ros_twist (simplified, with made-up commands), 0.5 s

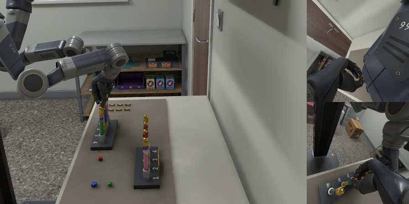R 415 -28 939, 0 0 -100, -62 79 0, 9, tips 15 35 125, 24 60 125, 6 59 126, -10 40 66, -22 39 60. L 416 82 939, 0 0 -100, -79 -61 0, 9, tips 15 -34 125, 24 -58 126, 6 -58 126, -10 -41 66, -21 -39 59. Base. Camera 631 -1271 1462, -1 92 -39, 100 0 -3

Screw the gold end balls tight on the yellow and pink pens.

right_twist: {linear: {x: -0.004, y: 0.004, z: 0.000}, angular: {x: 0.00, y: 0.01, z: -0.80}}
right_gripper: {position: 0.000}
right_thumb: {thumb_x: 0.002, thumb_y: 0.018, thumb_z: -0.004}
right_index: {index_x: -0.002, index_y: -0.008, index_z: -0.001}
right_middle: {middle_x: -0.001, middle_y: -0.008, middle_z: -0.001}
right_ring: {ring_x: 0.000, ring_y: 0.000, ring_z: -0.003}
right_little: {little_x: 0.002, little_y: 0.000, little_z: -0.004}
left_twist: {linear: {x: -0.008, y: 0.005, z: -0.001}, angular: {x: 0.00, y: -0.01, z: -0.81}}
left_gripper: {position: 0.000}
left_thumb: {thumb_x: 0.003, thumb_y: -0.025, thumb_z: -0.009}
left_index: {index_x: -0.003, index_y: 0.012, index_z: -0.005}
left_middle: {middle_x: 0.000, middle_y: 0.010, middle_z: -0.006}
left_ring: {ring_x: 0.000, ring_y: 0.000, ring_z: -0.006}
left_little: {little_x: 0.000, little_y: 0.000, little_z: -0.006}
cmd_vel: {linear: {x: 0.000, y: 0.000}, angular: {z: 0.000}}
